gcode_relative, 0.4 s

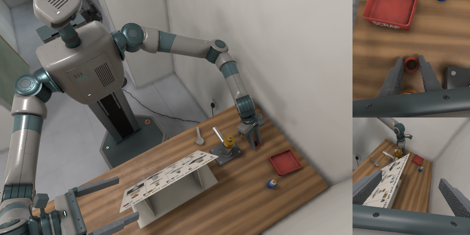R 693 -135 445, 12 87 -47, 96 2 28, 128. L 740 486 31, 49 4 -87, 8 -100 0, 34. Base. Camera 905 -41 1078, -45 25 -86, 59 81 -8

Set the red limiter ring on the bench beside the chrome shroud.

T2 G91 G1 X-0.5 Y-0.6 Z-7.9 A0.1 B-0.3 C0.0 S57.9
